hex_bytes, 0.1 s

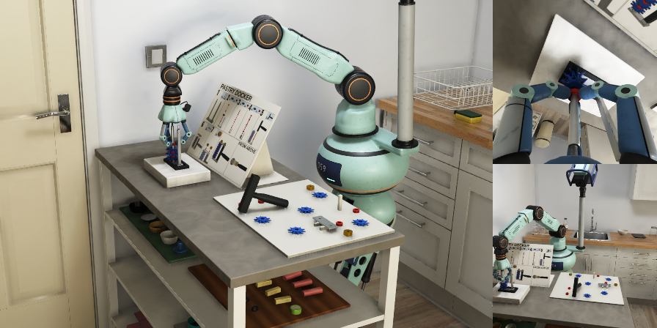R -247 756 2326, 0 100 0, 48 0 -88, 15, tips 0 -16 131, 13 8 131, -13 7 131. Base. Camera 1717, 0 33 94, 100 -1 0

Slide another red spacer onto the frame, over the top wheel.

800800800800800800E1F8007E080781A80E8087E0810807800800800
